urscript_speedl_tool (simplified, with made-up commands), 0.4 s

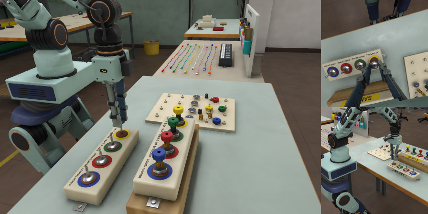R -127 321 573, 1 100 0, 26 0 97, 27. Base. Camera 1277, -2 46 89, 100 3 0

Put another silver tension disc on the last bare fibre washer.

speedl(in_tool([0.001, 0.001, 0.009, 0.00, 0.00, 0.00]), a=5)
rq_move(212)
set_base([0.000, 0.000, 0.000])
